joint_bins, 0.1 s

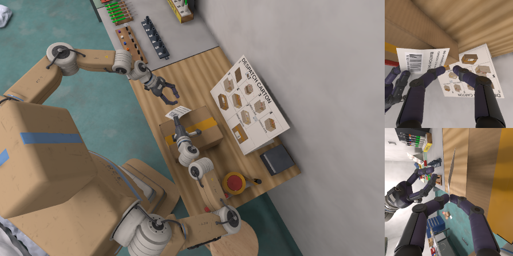R joints 39 42 -63 115 -21 -29 -121, 441 -61 184, 56 68 -47, -29 -37 -88, 0, tips 0 -6 145, 0 6 146. L joints 87 16 -102 71 -34 10 -9, 529 -2 190, 24 -64 -73, 94 35 0, 14, tips 0 16 146, 0 -14 147. Torso joints 535. Base. Camera 133 -315 1133, 31 16 -94, 55 -83 4

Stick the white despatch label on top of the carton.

128 128 128 128 128 128 128 0 128 128 128 128 128 128 128 128 128 128 128 128 128 28 128 128 128 128 128 128 128 128 133 120
